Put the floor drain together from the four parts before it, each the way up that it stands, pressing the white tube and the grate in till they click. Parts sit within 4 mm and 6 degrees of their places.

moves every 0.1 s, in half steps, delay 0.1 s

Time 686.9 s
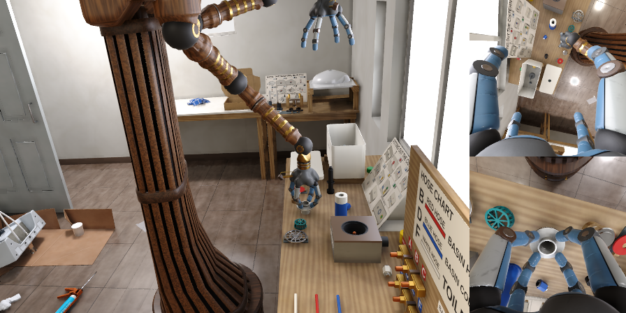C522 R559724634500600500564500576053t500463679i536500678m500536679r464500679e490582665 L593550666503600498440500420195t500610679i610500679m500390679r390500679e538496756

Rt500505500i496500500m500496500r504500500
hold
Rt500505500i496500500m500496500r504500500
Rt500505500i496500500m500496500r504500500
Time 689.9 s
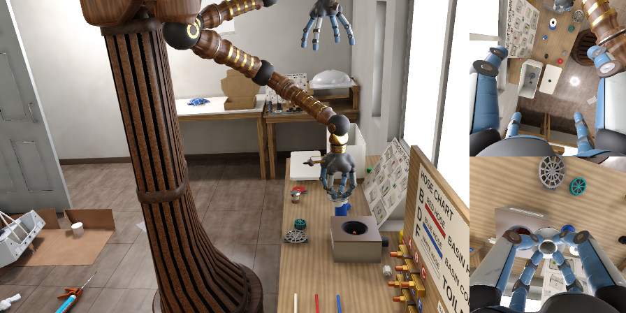C522 R585686579499600500564500577035t500473679i527500678m500528678r472500679e522572649 L593550666503600498440500420195t500610679i610500679m500390679r390500679e538496756

R535528421
R527536437
R516550459e513534439
R509562477e501538448
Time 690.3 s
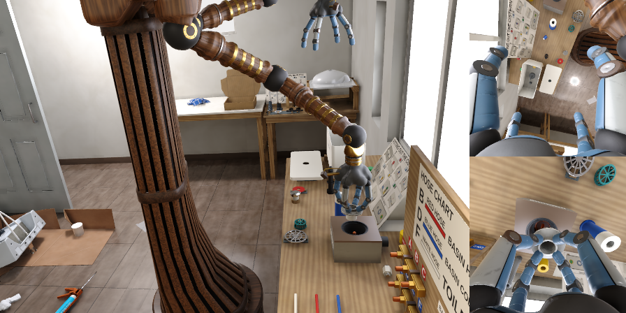C522 R594692561499600500564500577035t500473679i527500678m500528678r472500679e532576632 L593550666503600498440500420195t500610679i610500679m500390679r390500679e538495756

R502562491
R498554500
R497538503
R499520502
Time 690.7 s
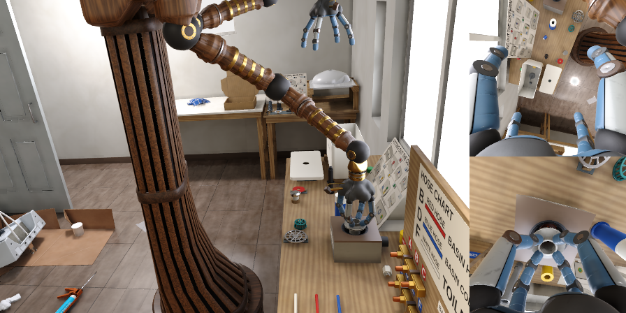C522 R595705558499600500564501577035t500473679i527500678m500528678r472500679e532583623 L593550666503600498440500420195t500610679i610500679m500390679r390500679e538496756

hold
hold
hold
R499500502
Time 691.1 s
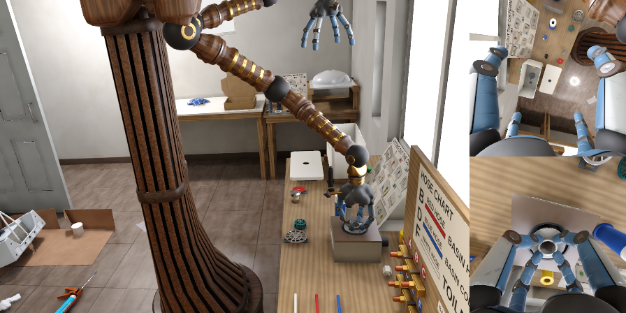C522 R595708558500600500564500576035t500473679i527500678m500528678r472500679e531584622 L593550666503600498440500420195t500610679i610500679m500390679r390500679e538496756

R499504502
R497510503
R496514501
R498516500
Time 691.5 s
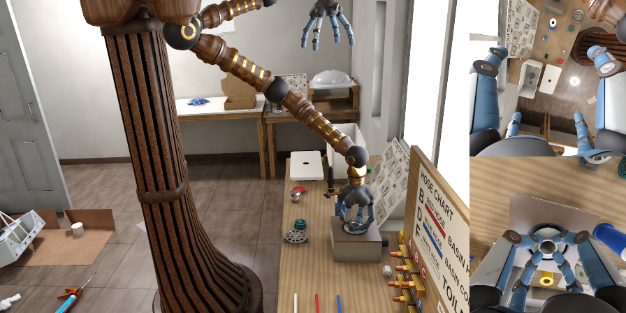C522 R595709559500600500564500576035t500473679i527500678m500528678r472499679e531585621 L593550666503600498440500420195t500610679i610500679m500390679r390500679e538496756

R500512500
R498506499
Ri489499495m501489496
R498498500
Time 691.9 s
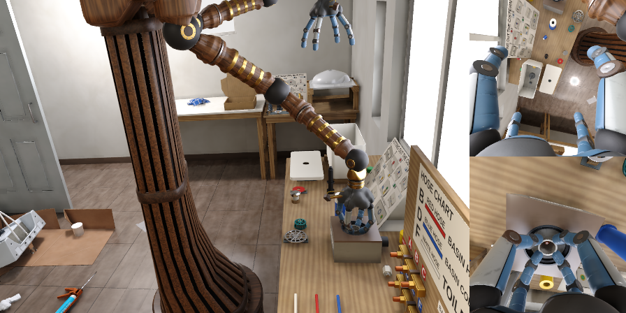C522 R595712559500600500564500576035t500473679i527500678m500528678r472499679e531586619 L593550666503600498440500420195t500610679i610500679m500390679r390500679e538496756

hold
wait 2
Rt500504498i494500497m500494497r506500497
Rt500501500i499500500m500499500r501500500
Rt500499500i501500500m500501500r499500500
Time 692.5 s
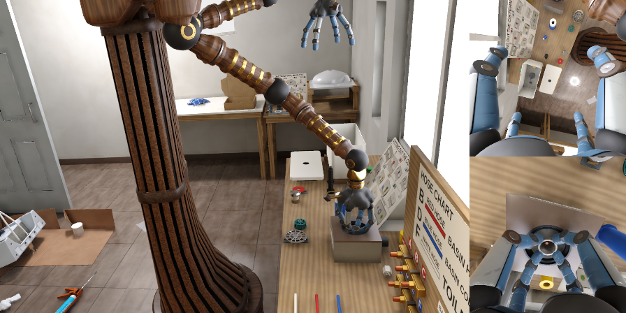C522 R595712559500600500564500576036t500472679i528499678m500528679r472500679e531586619 L593550666503600498440500420195t500610679i610500679m500390679r390500679e538496756

Rt500499500i501500500m500502500r498500500
Rt500498499i502500499m500503499r498500499
Ri502500500m500503500r498500500
Rt500498500i502500500m500504501r498500500
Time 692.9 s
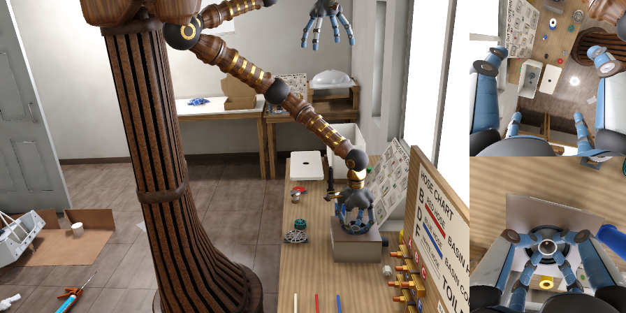C522 R595712559500600500564500576039t500470679i529499678m500529678r470499678e531586620 L593550666503600498440500420195t500610679i610500679m500390679r390500679e538496756

Rt500499500m500504501
Rt500506500i496501500m500497501r505501500
R498498499t500512500i490501501m500491501r510501501
Rt500511500i489501500m500489500r511500500
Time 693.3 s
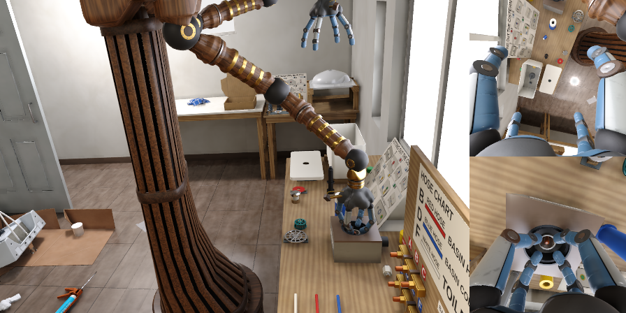C522 R595712559500600500564500576036t500473679i528500679m500528679r471500679e531586620 L593550666503600498440500420195t500610679i610500679m500390679r390500679e538496756

R498496499t500502499i496500498m500496498r504500498
Rt500505497i492500496m500491496r509500496
Rt500501500i500499500m499500500r501500500
Rt500503499i496500499m500496499r503500499
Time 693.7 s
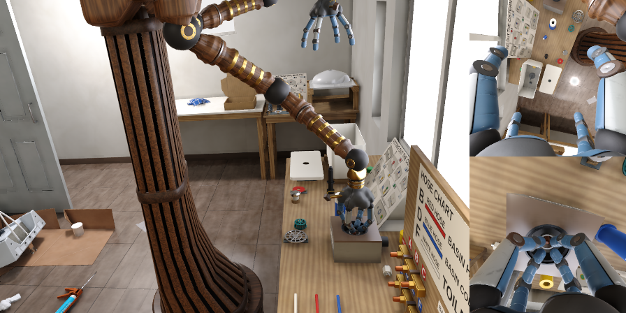C522 R595712559500600500564500576017t500481677i518500677m500518677r482500677e531586620 L593550666502600498440500420195t500610679i610500679m500390679r390500679e538496756

Rt500503499i496500498m500496498r504500498
Ri495500498
Rr503500499
Rm500499500
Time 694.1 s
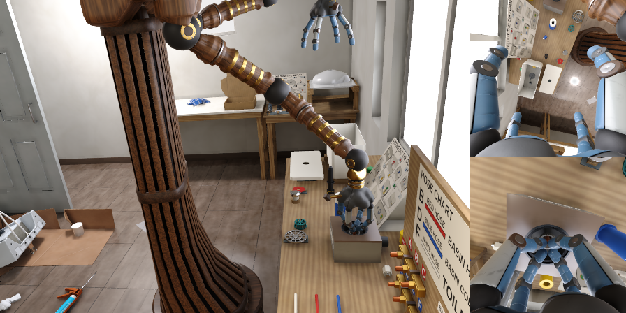C522 R595712559500600500564500576010t500485676i514500675m500514675r486500675e531586620 L593550666503600498440500420195t500610679i610500679m500390679r390500679e538496756

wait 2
Rm500499500
hold
Rt500501500
hold
Rt500497503i505500504m500505504r495500504
Rt500497501i503500502m500503502r497500502
Rt500502499i497500499m500497499r503500499
Rt500499501i502500501m500502501r499500501
hold
Ri503500502
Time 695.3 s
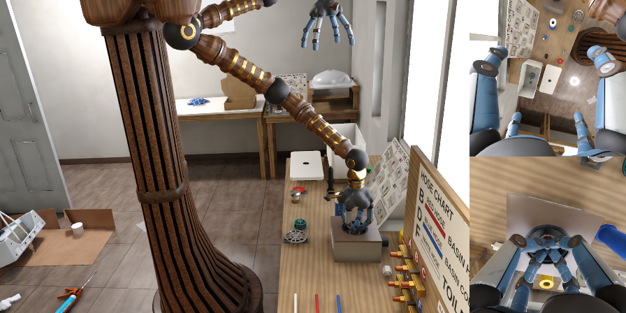C522 R595712559500600500564500576011t500484677i515500677m500515677r485500677e531586620 L593550666503600498440500420195t500610679i610500679m500390679r390500679e538496756

hold
hold
R498504499
R498510499
R498512499
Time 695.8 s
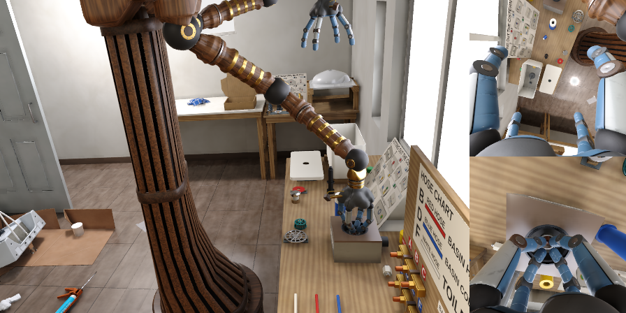C522 R595712559500600500564500576016t500482679i518500679m500518679r482500679e531586619 L593550666503600498440500420195t500610679i610500679m500390679r390500679e538496756

R498512500
R498514499
R498518499t500499500
R498524499
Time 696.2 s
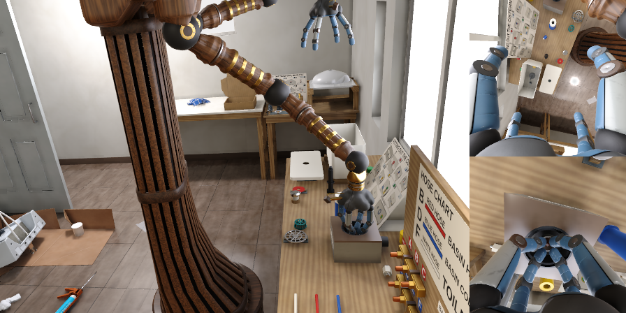C522 R595714558500600500565500576016t500483679i518500679m500518679r482500679e531587618 L593549666503600498440500420195t500610679i610500679m500390679r390500679e538496756

R498528499r499500500
Rt500498501r498499501
R496524501502500500500t500497502i502500501r497499502
Rt500496503m499503502
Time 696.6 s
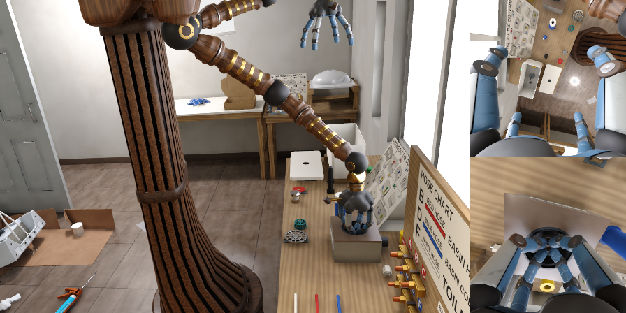C522 R595715558500600499565501576012t500485677i516500678m501516678r484501677e531587617 L593550666503600498440500420195t500610679i610500679m500390679r390500679e538496756

Rt500495504r495499503
Rt500490504i507500502m499508503r491498503
R498512500t500489504i509499502m498509502r489498503
R498496500t500488505i509500502m498510503r488498504
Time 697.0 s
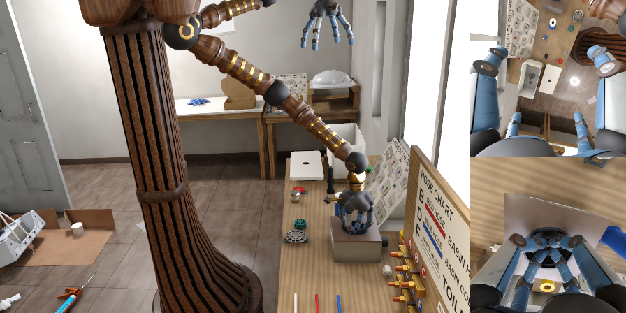C522 R595715558500600499565501576013t500484677i517500678m501516677r484500677e531587617 L593550666503600498440500420195t500610679i610500679m500390679r390500679e538496756

R496466501t500488505i510500503m498511504r488499504
R495432503t500493502m499511503r488500503e503476534
R488410509500502500500t500503498i501500500m501502500r498501500
R478402518500504500500t500503498i500500499m501500499r501501499
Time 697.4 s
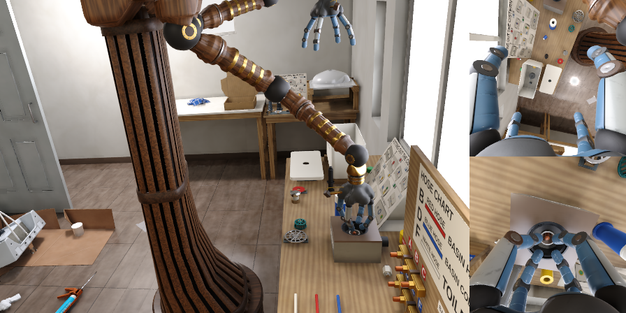C522 R595705559501600500565500576035t500472681i527500680m499527680r472499680e531584623 L594550666502600498440500420195t500610679i610500679m500390679r390500679e538496756

R463412534500508500500t500496499i504500499m501504499r497501499
R452428547500510502500t500489499i511500499m500510499r491500499
R441454561500514502500t500485500i515500500m500515500r485500500
R433478567500516502500t500488500i513500500m500513500r487500500e454482572
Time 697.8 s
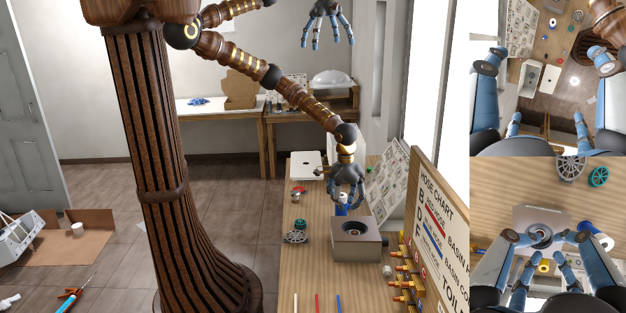C522 R587688567502600500570499572046t500467679i532500679m500532679r468500679e528575640 L593550666502600498440500420195t500610679i610500679m500390679r390500679e538495756

R429502570501516504500r492500500e448492563
R427518570501516504500
R433534567500514502500
R435548562500514502500
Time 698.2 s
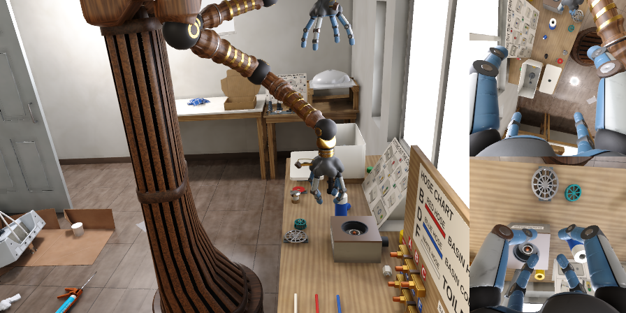C522 R572689583501600500578500563066t500457679i543500679m500543679r457500679e516571655 L593550666502600498440500420195t500610679i610500679m500390679r390500679e538495756

R440558557500514502500
R446564553502512500500e461518518
R447568551502510500500e462522512
R448568548500510500500e469522506
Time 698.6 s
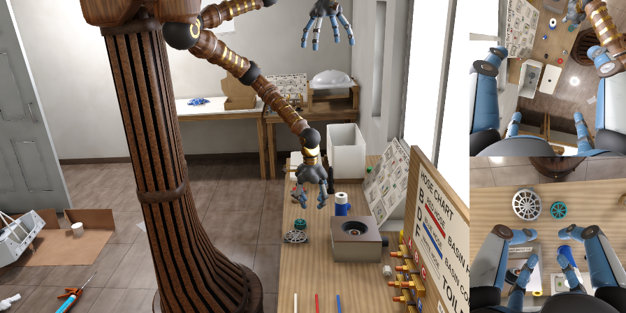C522 R559703596501600500584499554066t500457679i543500679m500543679r457500679e506573662 L593550666502600498440500420195t500610679i610500679m500390679r390500679e538496756

R457564540500510500500e476520502
R463560532500508500500e483522496
R476554521e491522488
R488548509500502500500e499524482
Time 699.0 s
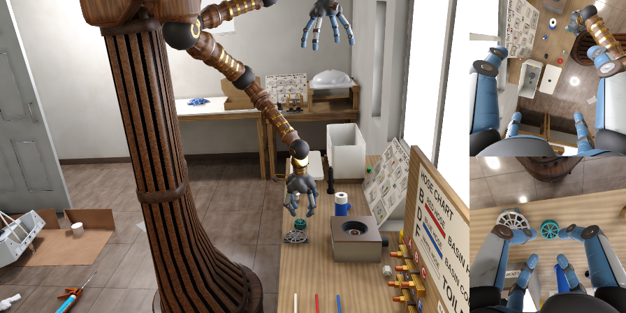C522 R550717605501600500587500549066t500457679i543500679m500543679r457500679e499577664 L593550666503600498440500420195t500610679i610500679m500390679r390500679e538496756

R494534501e504520483
R498516499e505512488
R498506499e504506493
Re505504495
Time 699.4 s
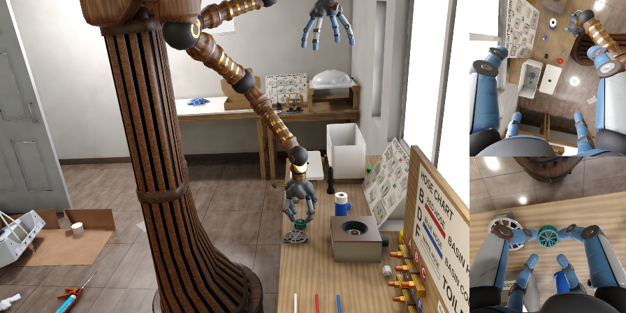C522 R550724605500600500588500548066t500457679i543500679m500543679r457500679e498581661 L593550666502600498440500420195t500610679i610500679m500390679r390500679e538496756

hold
hold
R496506501
R495516503
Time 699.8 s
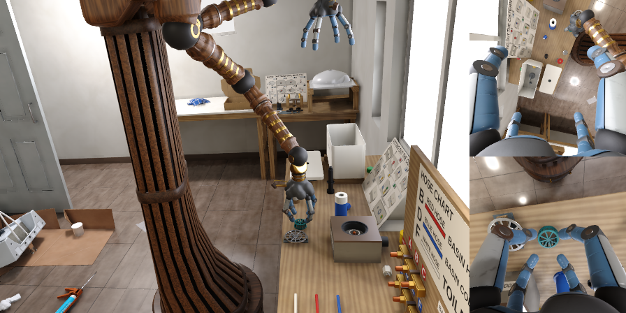C522 R550724605500600500588500548066t500457679i543500679m500543679r457500679e498581661 L593550666503600498440500420195t500610679i610500679m500390679r390500679e538496756

R494526501
R496530499
R498524499
R498514499
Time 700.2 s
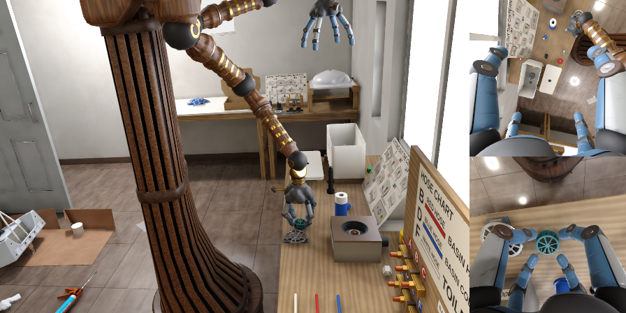C522 R549730606500600500588500548066t500457679i543500679m500543679r457500679e498584659 L593550666503600498440500420195t500610679i610500679m500390679r390500679e538496756

R498506499
hold
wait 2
Rt500506500i495500500m500494500r506500500
hold
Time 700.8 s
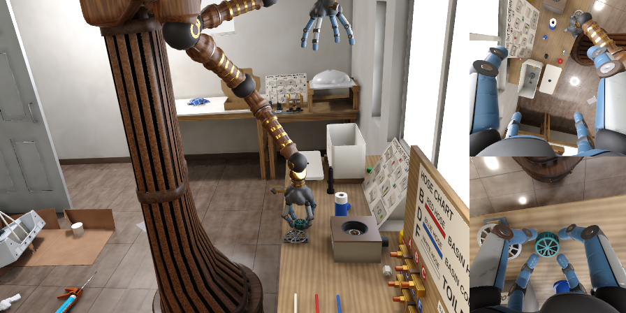C522 R549731606500600500588500548066t500457679i543500679m500543679r457500679e498585658 L593550666503600498440500420195t500610679i610500679m500390679r390500679e538496756

Rt500506500i495500500m500494500r506500500
Rt500506500i495500500m500494500r506500500
Rt500506500i495500500m500494500r506500500
Rt500506500i495500500m500494500r506500500
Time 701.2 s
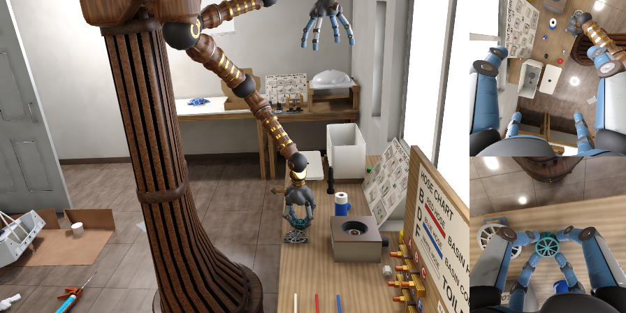C522 R549731606500600500588500548051t500465679i537500679m500536679r464500679e498585658 L593550666503600498440500420195t500610679i610500679m500390679r390500679e538496756

Rt500501499i495500500m500499499r501500499
Rt500504498i498500499m500495498r504500498
Rt500507497i494500497m500490496r509500496
Rt500510496i490500495m500486495r514500495
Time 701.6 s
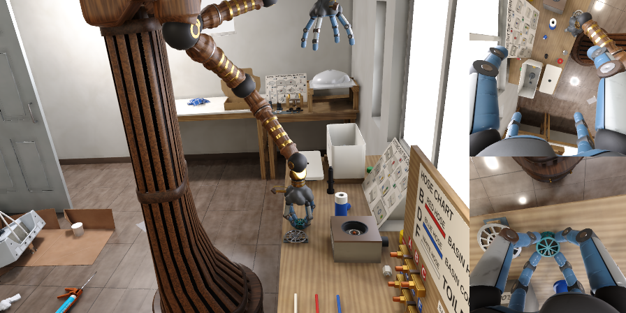C522 R549731606500600500588500548048t500467679i534500679m500535680r466500679e498585658 L593550666503600498440500420195t500610679i610500679m500390679r390500679e538496756

R500492498t500510496i488500495m500485494r514500494
R500480498r513500495e501494504
R499460496m500486494e502484514
R502436491e506468523
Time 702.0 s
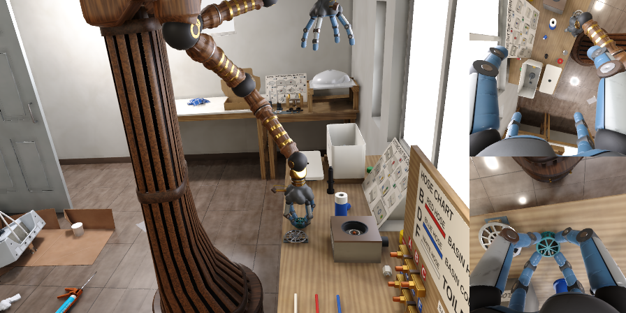C522 R549729606500600500588500548046t500468679i533500679m500534679r468500679e498584659 L593550666502600498440500420195t500610679i610500679m500390679r390500679e538496756

R512420484e516460521
R527416470e530462511
R540420455e542470495
R550428444e551478483
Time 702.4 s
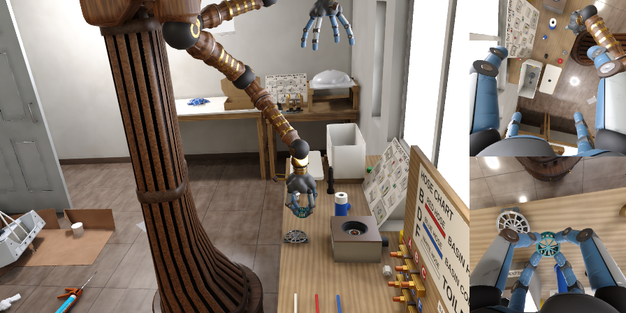C522 R552713603501600500588499548046t500468679i533500679m500534679r468500679e500576664 L593550666503600498440500420195t500610679i610500679m500390679r390500679e538496756

R558438436e558484469
R561450433e562490459
R563458430e564496451
R564468428e564502442
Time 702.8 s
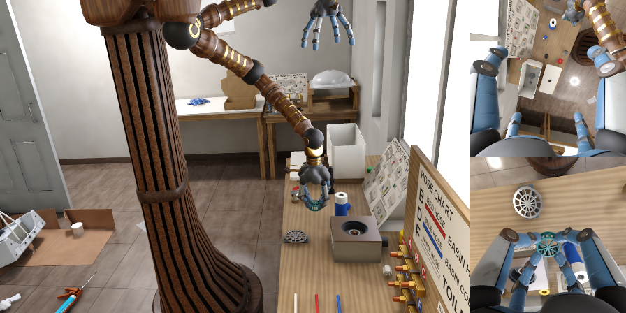C522 R565699590500600500588500548046t500468679i533500679m500534679r468500679e511572659 L593550666503600498440500420195t500610679i610500679m500390679r390500679e538495756

R568478427e564506434
R569492424e561512424
R567504425e557516417
R566514427e553518410
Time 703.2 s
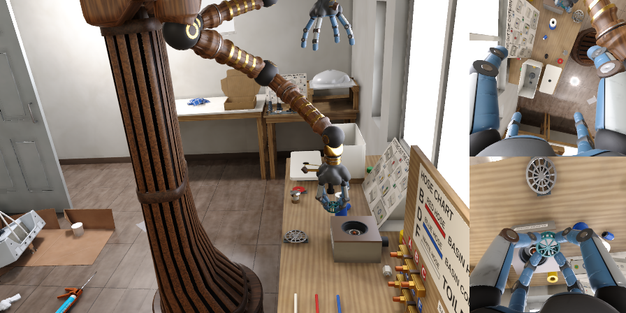C522 R580695574500600500588500548046t500468679i533500679m500534679r468500679e525572646 L593550666503600498440500420195t500610679i610500679m500390679r390500679e538496756

R558526436e543522410
R545536449e530526418
R527546468e516530434
R511550487e502532452
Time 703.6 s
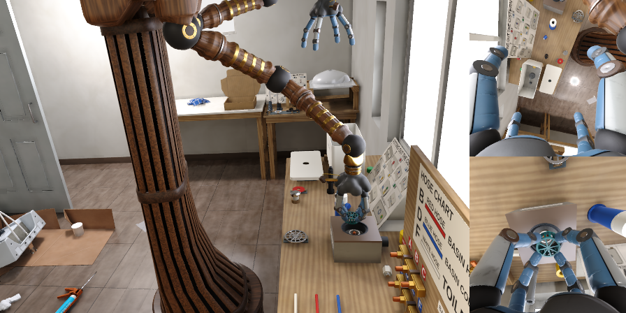C522 R594700560499600500588501548046t500468679i533500679m500534679r468500679e534576627 L593550666503600498440500420195t500610679i610500679m500390679r390500679e538495756

R500544500e496528468
R497528503e497518480
R497512503e501510487
Re501506489
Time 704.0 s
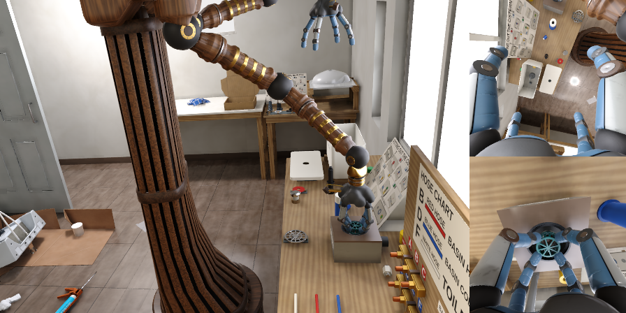C522 R596710558500600500588500548046t500468679i533500679m500534679r468500679e534581620 L593550666503600498440500420195t500610679i610500679m500390679r390500679e538495756

hold
hold
R498502499
R498504499t500508497i490500496m499488495r511500496
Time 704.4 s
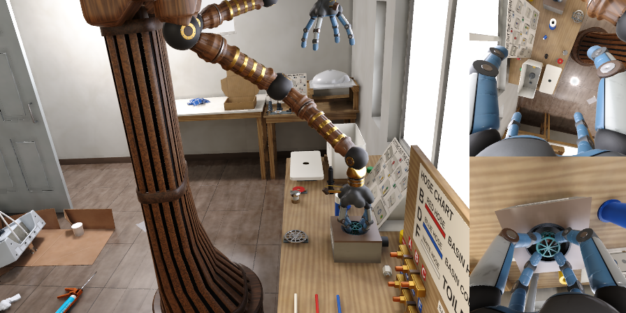C522 R596710558500600500588500548046t500468679i533500679m500534679r468500679e534582621 L593550666503600498440500420195t500610679i610500679m500390679r390500679e538496756

Ri491500496m499489495r510500496
R496502501t500506498i493500497m499492497r507500497
Rt500502499i498500499m500497499r503500499
Rt500499500i501500500m501500500r500500499
